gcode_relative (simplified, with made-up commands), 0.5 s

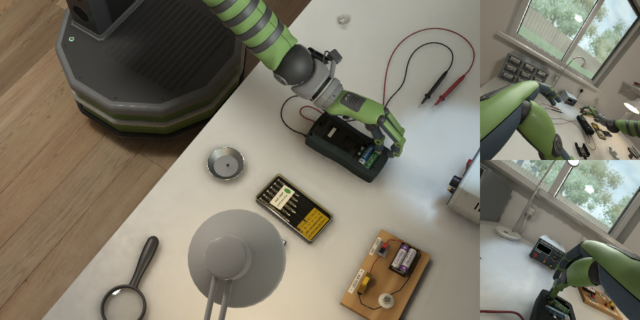R 930 -284 59, 53 1 -85, 85 0 53, 19, tips 19 26 147, 23 59 144, 6 60 144. L 573 178 255, 17 -90 -41, -98 -12 -14, 118, tips 15 27 141, 23 -110 144, 6 -110 144. Camera 1091 -957 1178, -30 38 -87, 82 57 -3

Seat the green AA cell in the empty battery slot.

T1 G91 G1 X3.3 Y4.0 Z13.2 A0.0 B0.0 C0.0 S25.4
T1 M100 (thumb) -2.2 -2.3 -1.0
T2 G91 G1 X1.7 Y-0.5 Z-0.9
